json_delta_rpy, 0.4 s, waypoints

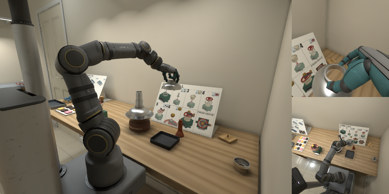R 466 -48 1189, 56 8 -82, 14 -99 0, 27, tips 13 12 104, 12 65 105, 5 38 53. Base. Camera -211 -391 1301, 77 58 -26, 60 -80 -1

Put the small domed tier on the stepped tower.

{"arm": {"position": {"x": 5.7, "y": 69.3, "z": 0.8}, "rotation": {"roll": 0.0, "pitch": -0.3, "yaw": 25.5}, "grip": 0.15, "thumb": {"thumb_x": 1.1, "thumb_y": 17.2, "thumb_z": -2.9}, "index": {"index_x": 2.2, "index_y": -17.2, "index_z": -3.1}, "middle": {"middle_x": 0.0, "middle_y": -0.5, "middle_z": 0.7}}}
